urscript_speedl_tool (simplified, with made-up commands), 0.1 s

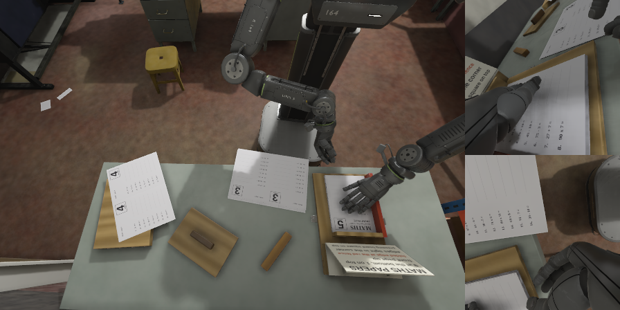R 306 706 293, 41 31 -86, -13 95 28, 15, tips 13 26 104, 18 53 105, 3 53 105, -10 53 102, -23 55 92. L 398 759 193, -4 100 -3, 81 5 59, 26, tips 47 -87 63, 22 -121 81, 3 -129 85, -15 -122 82, -33 -103 71. Base. Camera 1484, -4 91 41, 100 4 0

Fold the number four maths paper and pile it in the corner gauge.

right: speedl(in_tool([0.136, 0.022, -0.063, -0.09, 0.33, 0.11]), a=5)
right: rq_move(209)
right: set_thumb([0.000, 0.000, 0.000])
right: set_index([0.000, 0.000, 0.000])
right: set_middle([0.000, 0.000, 0.000])
right: set_ring([0.000, 0.000, 0.000])
right: set_little([0.000, 0.000, 0.000])
left: speedl(in_tool([0.010, -0.016, -0.038, 0.44, -0.01, -0.09]), a=5)
left: rq_move(177)
left: set_thumb([0.000, 0.000, 0.000])
left: set_index([0.000, 0.000, 0.000])
left: set_middle([-0.001, -0.012, -0.001])
left: set_ring([0.000, 0.000, 0.000])
left: set_little([0.000, 0.000, 0.000])
set_base([0.000, 0.000, 0.00])
